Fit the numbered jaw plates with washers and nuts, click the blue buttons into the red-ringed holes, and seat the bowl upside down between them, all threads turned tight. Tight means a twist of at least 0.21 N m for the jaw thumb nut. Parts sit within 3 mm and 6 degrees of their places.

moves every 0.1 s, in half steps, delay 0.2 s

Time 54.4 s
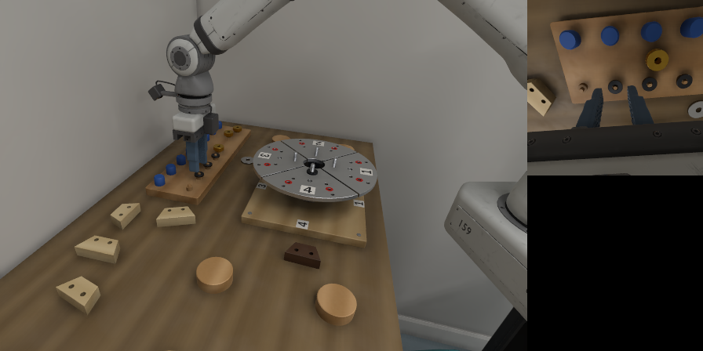C531 R467587399500600500524500597032e540478372

R500514500
R501508498
R501504498
R500502500
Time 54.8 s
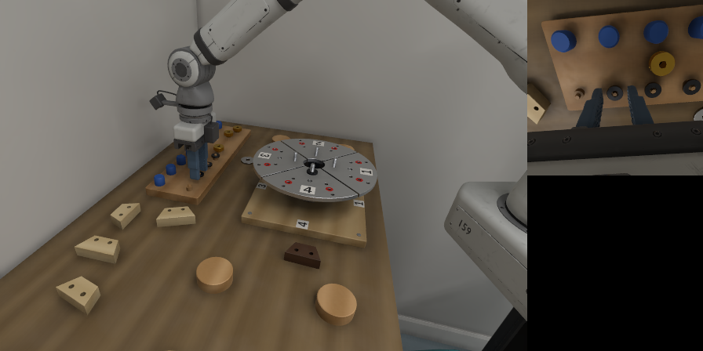C531 R467590399500600500524500597032e539480372

R500500500500498500468
hold
hold
hold
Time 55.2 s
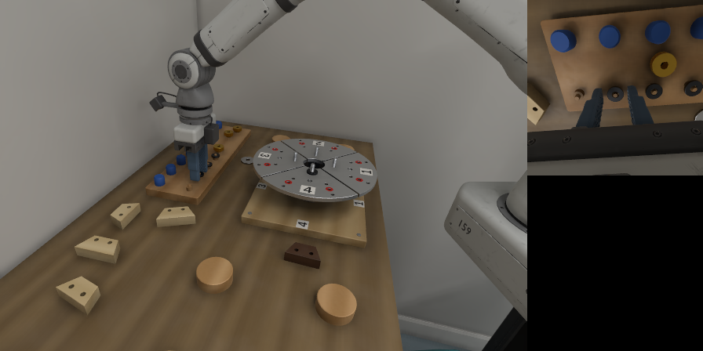C531 R467591399500600500524500597031e539480372

hold
hold
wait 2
R502484501
R506464499
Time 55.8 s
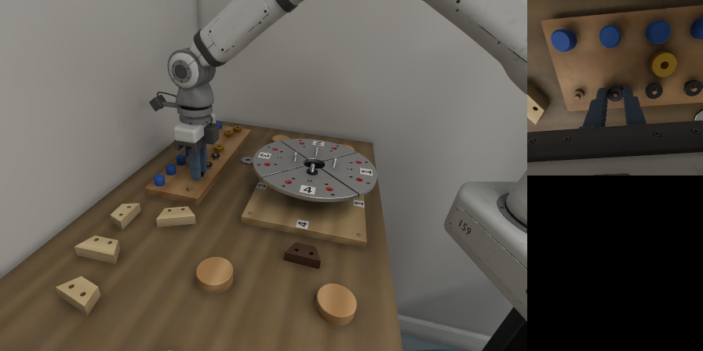C531 R467591399500600500524500597020e539480372

R524446496
R545434492
R564430488
R579432483
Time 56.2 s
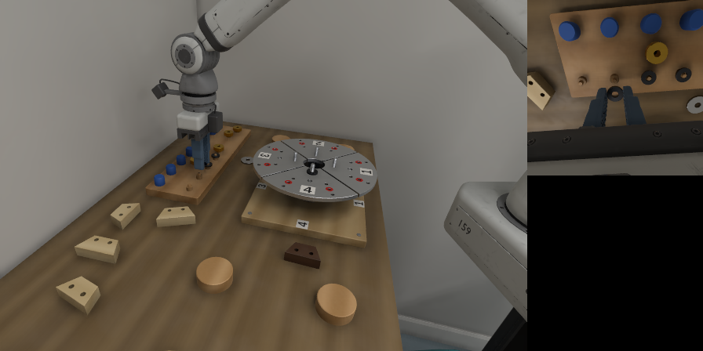C531 R470582398500600500524500597020e542475371

R587440481
R592448481
R597462480
R603476479
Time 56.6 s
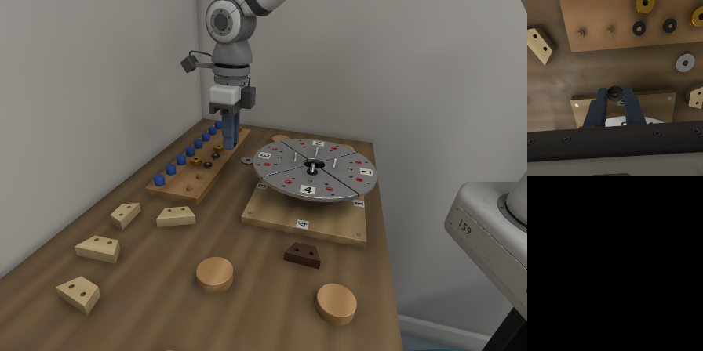C531 R488568395499600500523500597020e557458368

R603486479
R603494479
R605498478
R604498480
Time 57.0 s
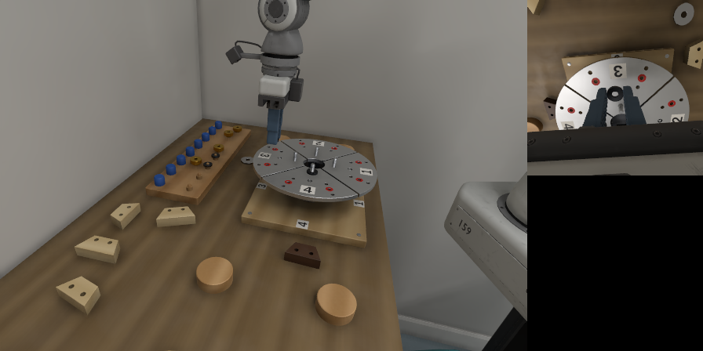C531 R510564390499600500523500597020e573446363

R594498481
R582502482
R557510488
R535518493
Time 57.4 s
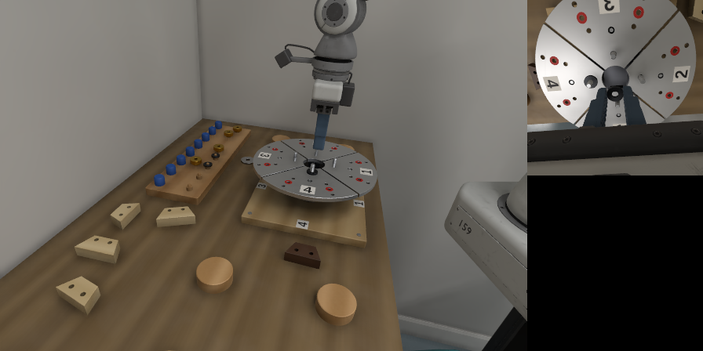C531 R532564386499600500524500597020e588438359

R515518498
R503512499
R500506500
hold
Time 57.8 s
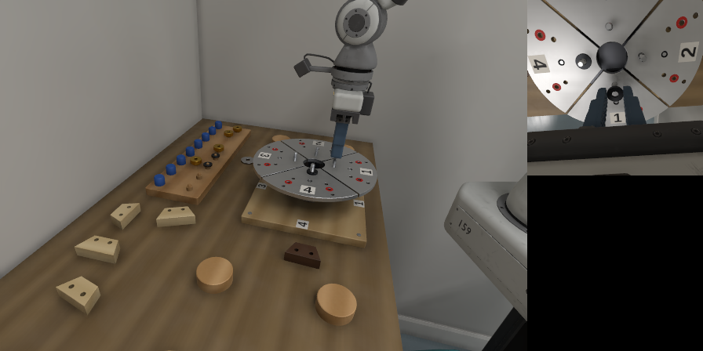C531 R538567385500600500523500597020e592437358

hold
R500500500
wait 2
R500502500
R500504500
R501506498
R501508498
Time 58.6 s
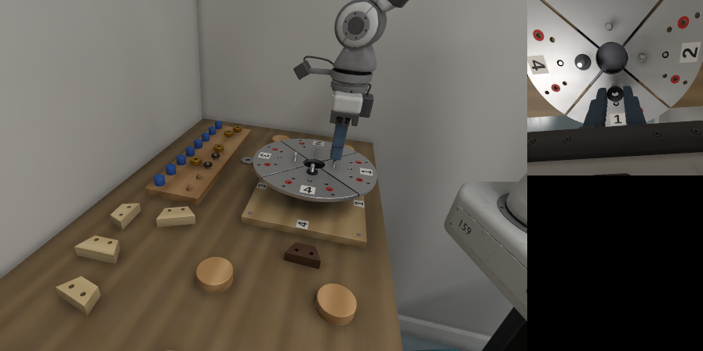C531 R538568385500600500523500597020e591437358

R500510500
R500510500
R500510500
R500510500
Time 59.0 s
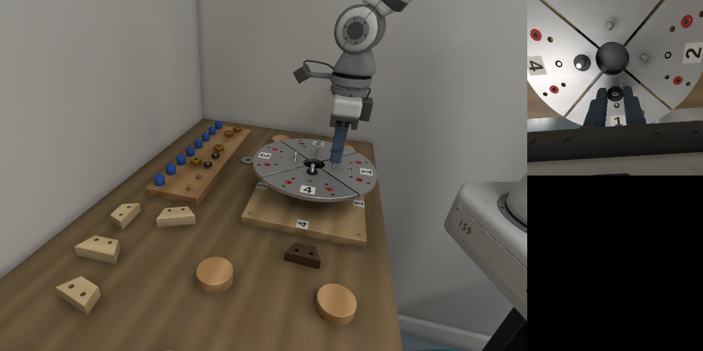C531 R538570385500600500523500597020e589438359

R500510500
R500508500
R500508500
R500510500
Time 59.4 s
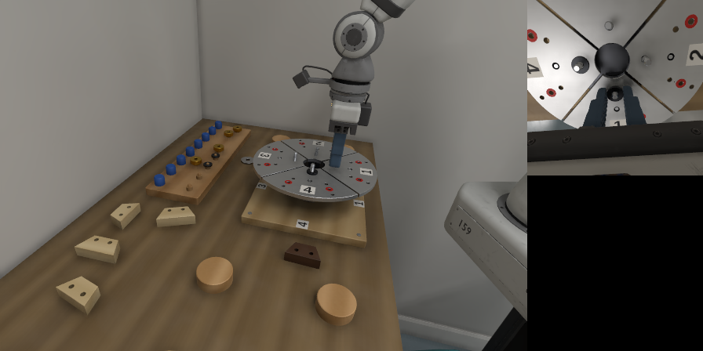C531 R538572385500600500523500597020e587439360

R500508500
hold
hold
R500500500500500500511
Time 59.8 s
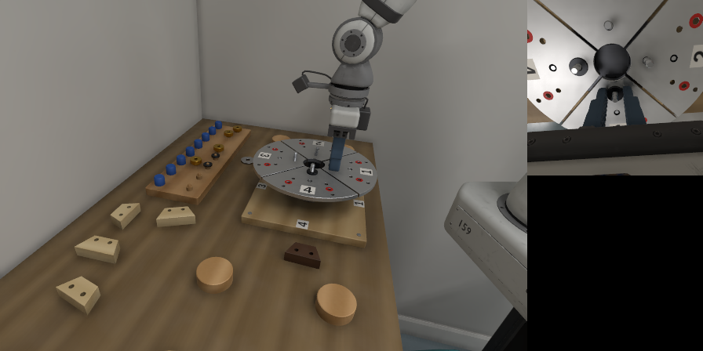C531 R538574385500600500523500597020e586439360

hold
hold
hold
R502492501
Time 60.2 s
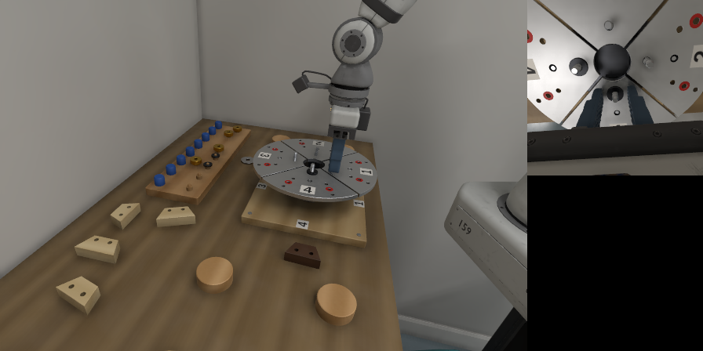C531 R538574385500600500523500597031e586439360

R500474500
R493462503
R480458509
R456470518
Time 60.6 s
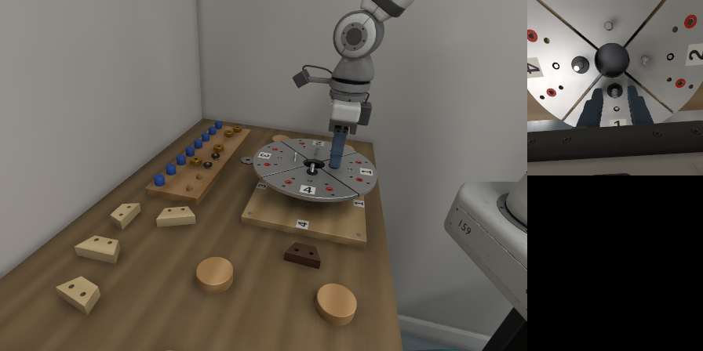C531 R538570385500600500523500597031e588439359

R428486528
R410498536
R401502538
R399504538
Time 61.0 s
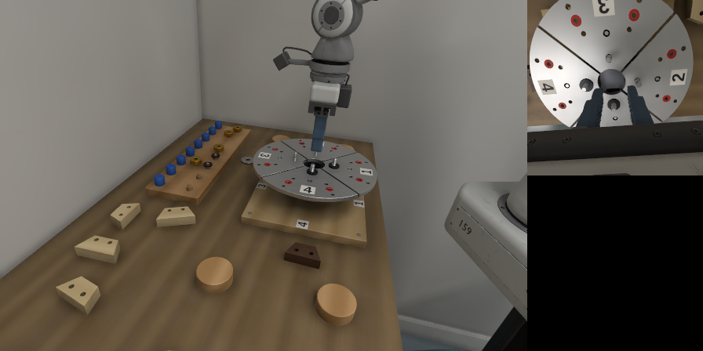C531 R527565389500600500524500597031e586439360

R399504538
R400508539
R402516540
R403526539
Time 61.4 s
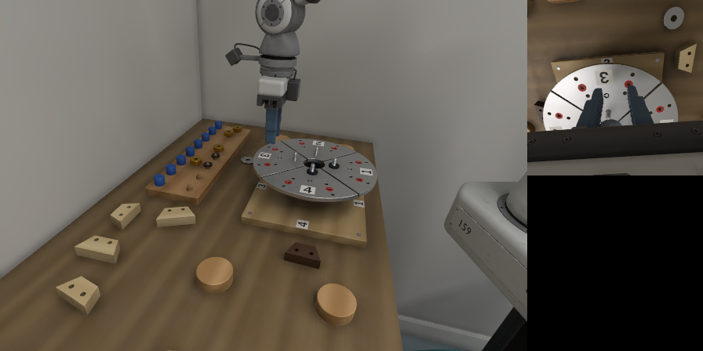C531 R502566399501600500523500597031e567450368

R404536537
R410544536
R416548533
R434548527
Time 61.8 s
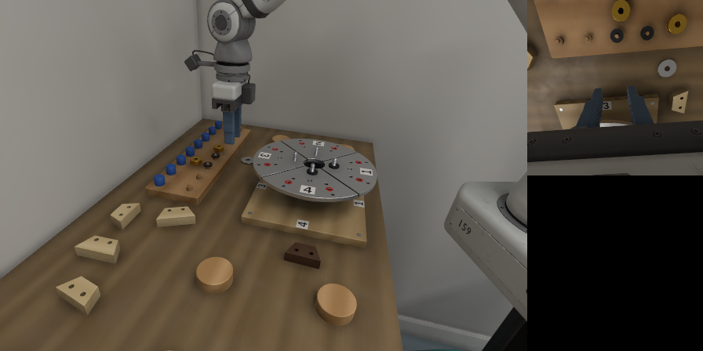C531 R483572406501600500524500597031e555461373

R457546516
R479536508
R493520503
R500510500
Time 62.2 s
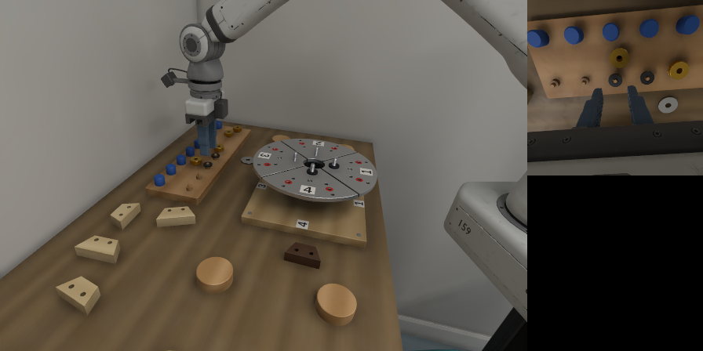C531 R470582411501600500524500597031e544476377

hold
R500502500
R500500500
hold
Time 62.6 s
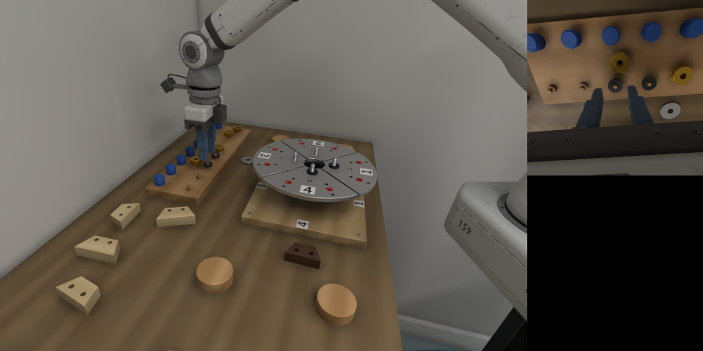C531 R470584411500600500524500597031e542478378

hold
hold
R500512500
R502522501
R502526501
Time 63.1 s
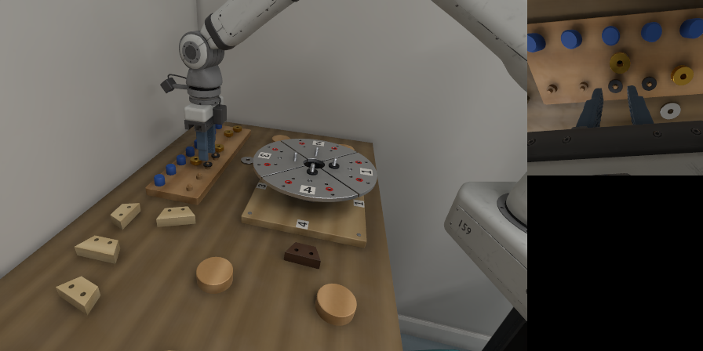C531 R470585411500600500524500597031e543478378

R500522500
R500516500
R500508500
hold
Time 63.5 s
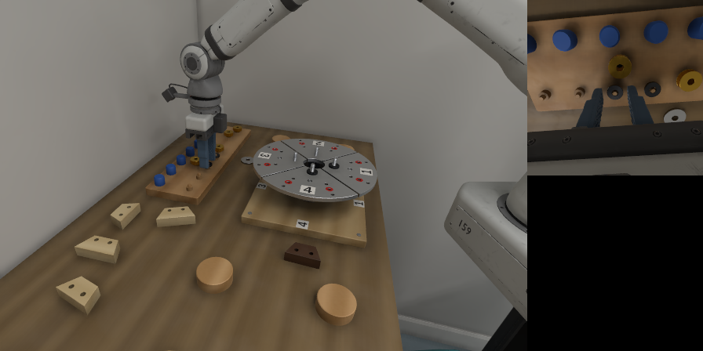C531 R470590411500600500524500597031e541481379

R500500500
R500500500500500500468
hold
hold
hold
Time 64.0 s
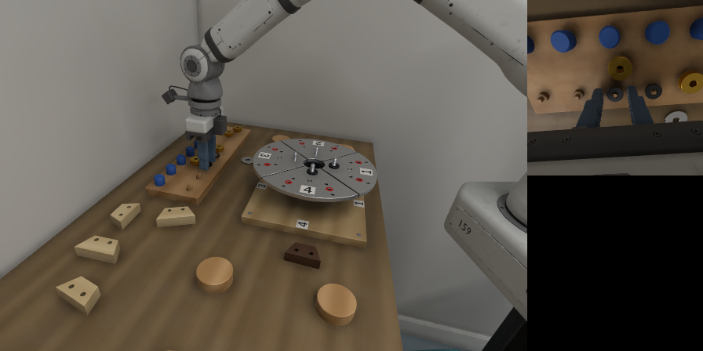C531 R470591411500600500524500597031e541482379

R500500500
hold
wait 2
R503482499
R507462497
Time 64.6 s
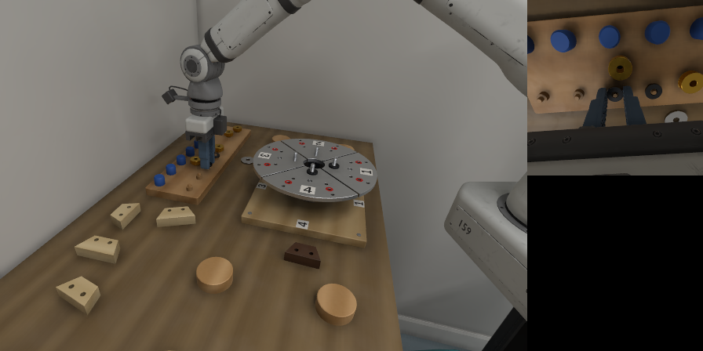C531 R470591411500600500524500597020e541482379

R525442490
R546434479
R565428472
R578432466
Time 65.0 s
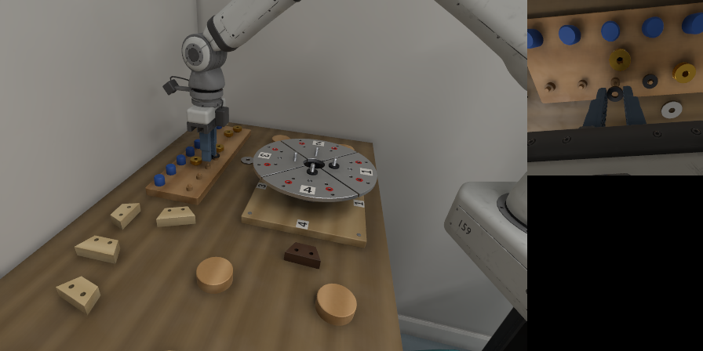C531 R472584410500600500524500597020e544476377

R585440461
R591448460
R595464457
R597478457
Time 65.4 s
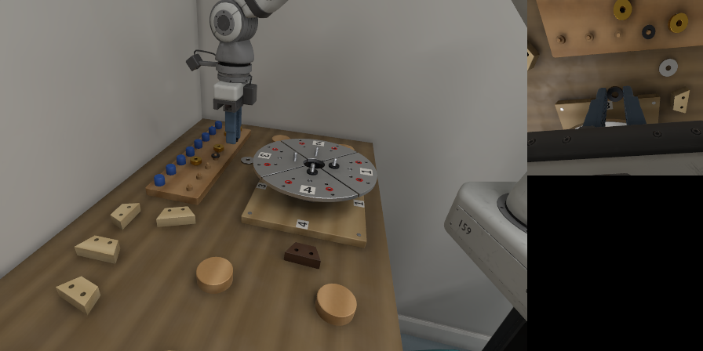C531 R488569403500600500524500597020e558458371

R594490459
R584498463
R562508472
R539516482
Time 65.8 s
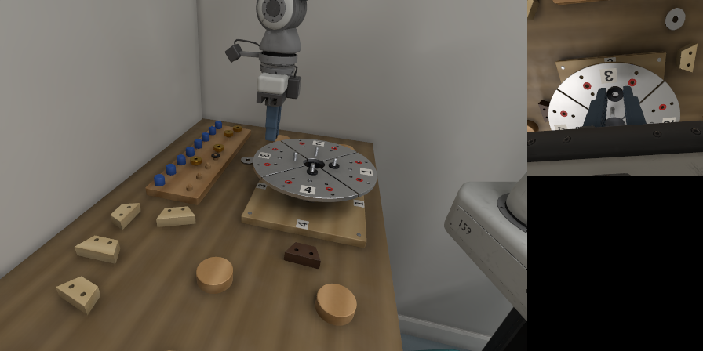C531 R509564394500600500523500597020e574446364

R519518493
R504514498
R500508500
R500504500
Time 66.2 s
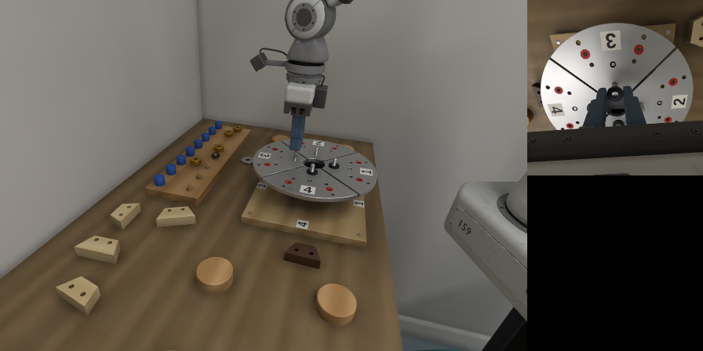C531 R519567390500600500523500597020e579443362

hold
hold
hold
hold
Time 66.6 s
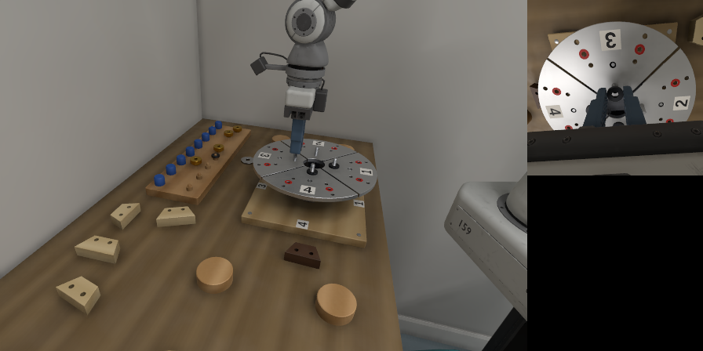C531 R519568390500600500524500597020e578443362

R500502500
R500506500
R500508500
R500510500
R500510500
R500510500
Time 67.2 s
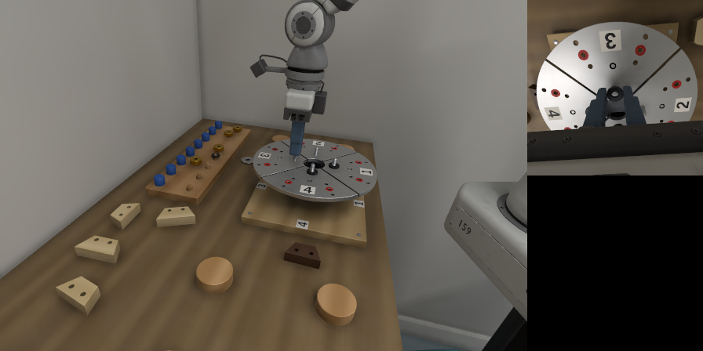C531 R519569390500600500524500597020e577443363

R500510500
R500510500
R500508500
R500508500
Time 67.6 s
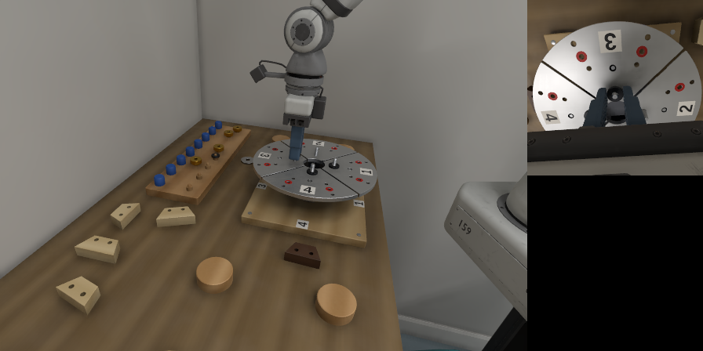C531 R519572390500600500524500597020e576444363

R500510500
R501508498
hold
hold
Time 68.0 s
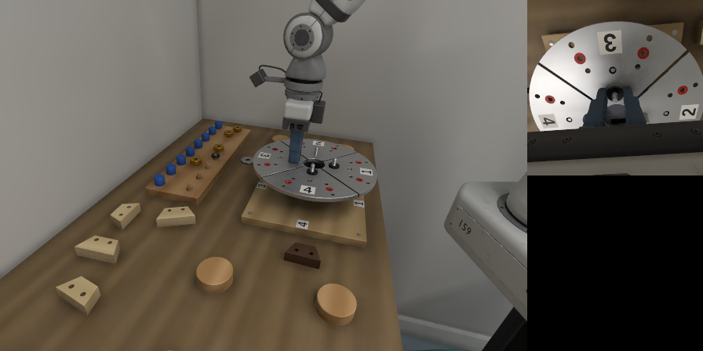C531 R519574390500600500524500597020e574445364

hold
R500500500500502500511
hold
hold
hold
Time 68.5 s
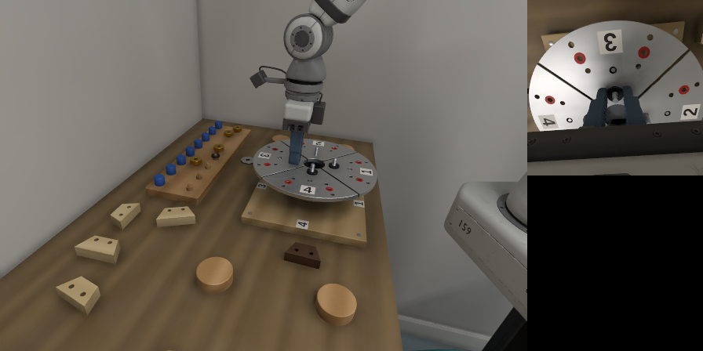C531 R519574390500600500524500597023e574445364

R500498500
R500484500
R498468503
R490460508
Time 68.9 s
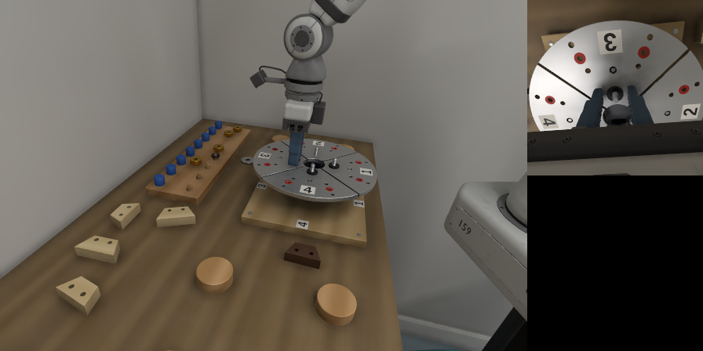C531 R519573389500600500524500597031e574445364

R478462517
R456478534
R434494549
R424506559
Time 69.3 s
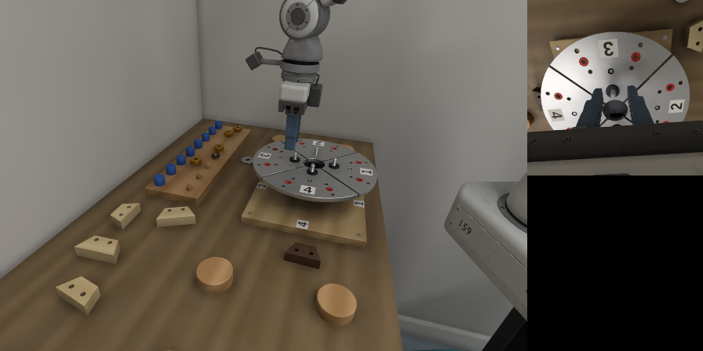C531 R515565392500600500524500597031e577444363

R420512561
R418518560
R418526560
R421536559
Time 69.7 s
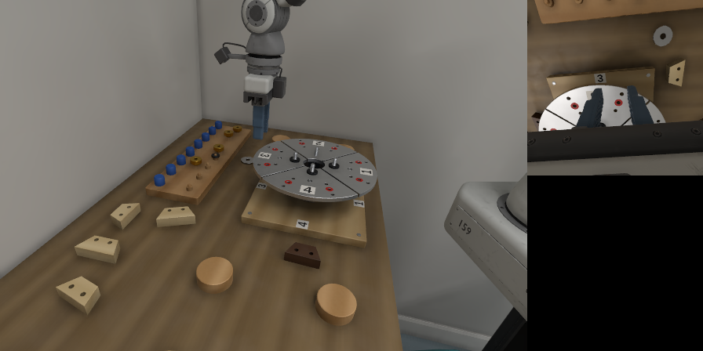C531 R498567405501600500524500597031e566452370

R425542557
R430542553
R438542546
R458540530
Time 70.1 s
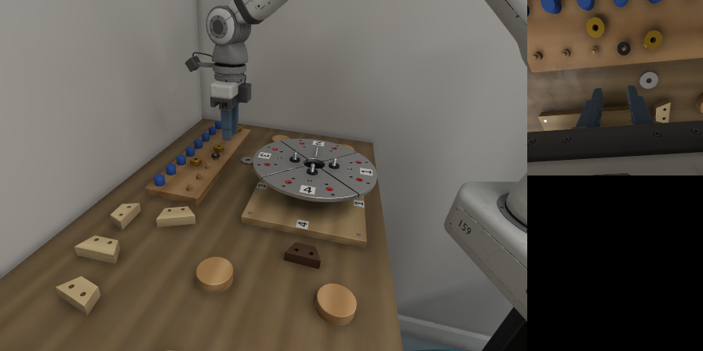C531 R481575417501600500524500597031e553467379

R478536517
R491524506
R499514502
hold
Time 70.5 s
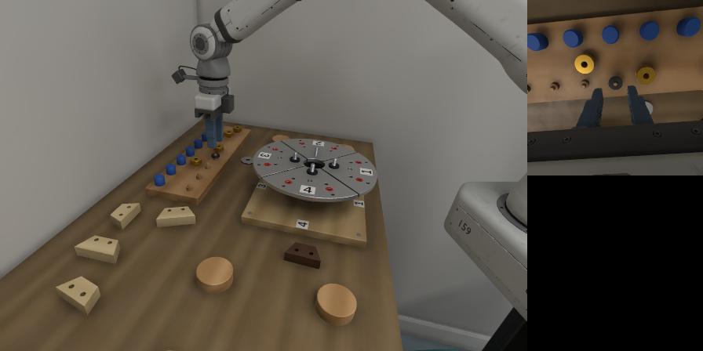C531 R473583423501600500524500597031e545480384

R501502498
hold
R500500500
hold
hold
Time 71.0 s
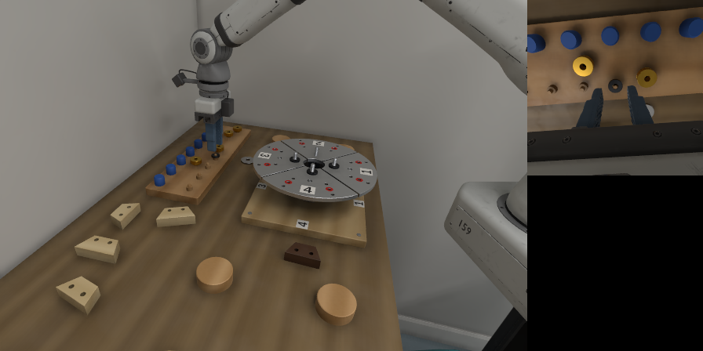C531 R473584423500600500524500597031e544481384

R502512501
R502524501
R502526501
R500522500
R501516498
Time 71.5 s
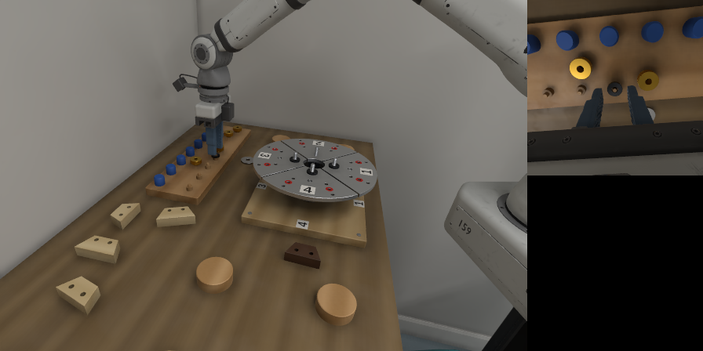C531 R473588423500600500524500597031e543482385

R500510500
R500504500
hold
R500500500499500502468
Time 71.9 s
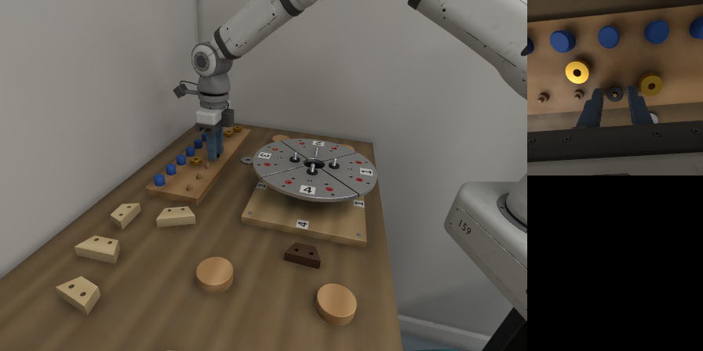C531 R473591423500600500524500597031e543484385

hold
hold
hold
hold
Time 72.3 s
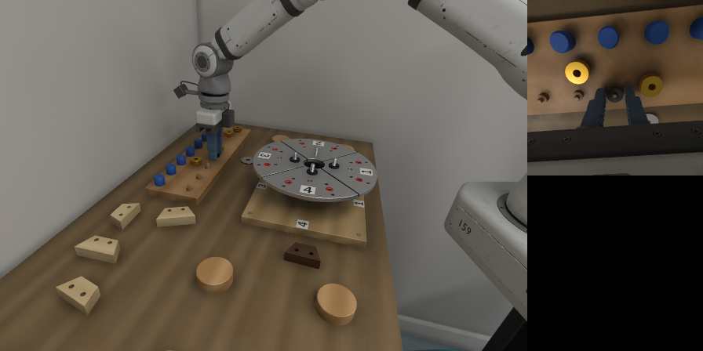C531 R473591423499600500524500597022e543484385

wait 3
R503482499
R507464497
R525444490
R545436481
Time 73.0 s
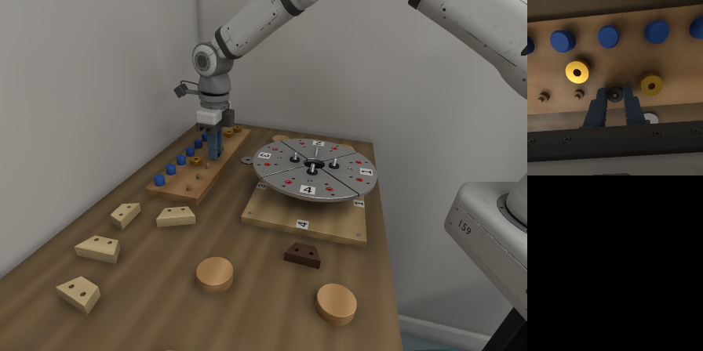C531 R473590423500600500524500597021e543483385

R566432470
R577436463
R584442460
R586450459
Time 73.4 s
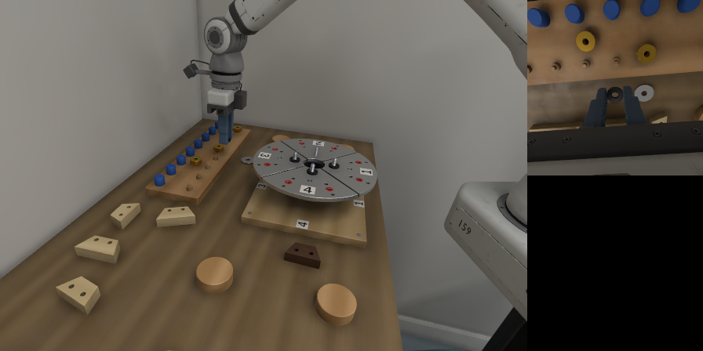C531 R482577419499600500524500597021e552469381

R592460458
R596472456
R597484454
R596492456
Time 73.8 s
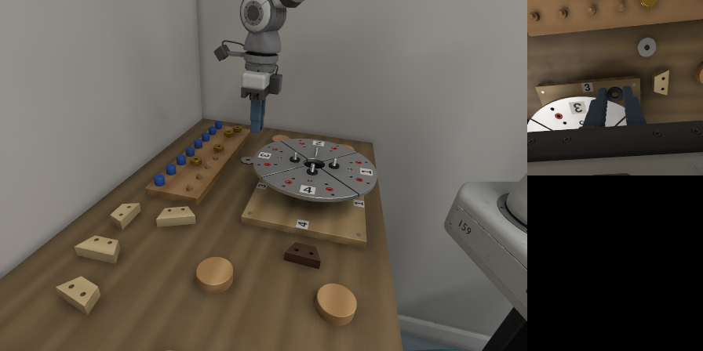C531 R501566411499600500524500597021e567452373

R589498459
R580502462
R557510472
R534516483
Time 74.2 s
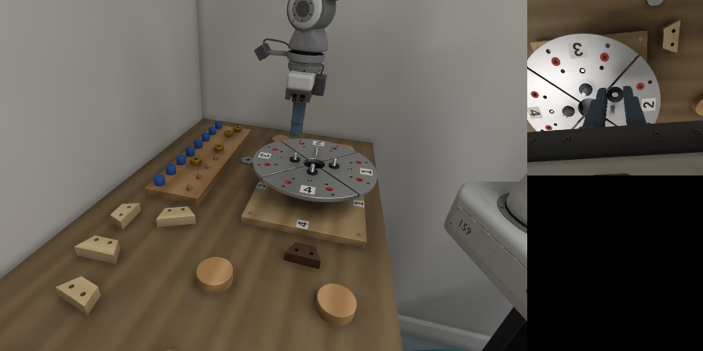C531 R522564401499600500524500597021e581442366

R516518493
R506512499
R500506500
hold
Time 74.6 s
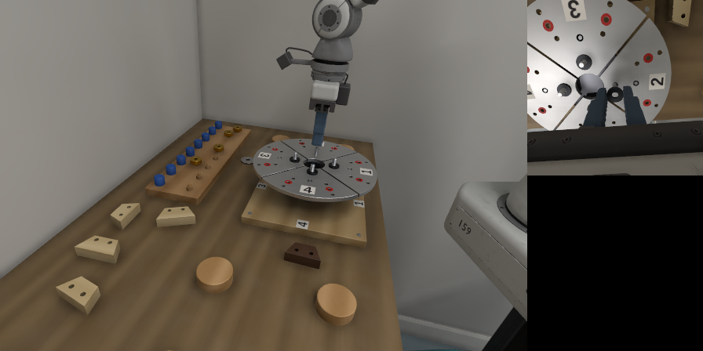C531 R531567397499600500524500597021e585440364

hold
R500502500
hold
R500500500
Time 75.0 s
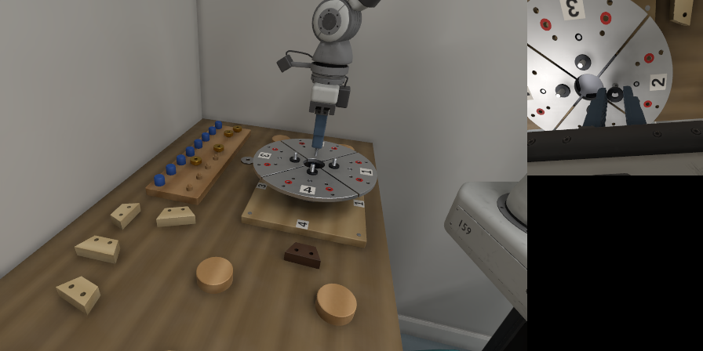C531 R531568397500600500524500597021e585441365

hold
R500502500
R500506500
R500508500
R500508500
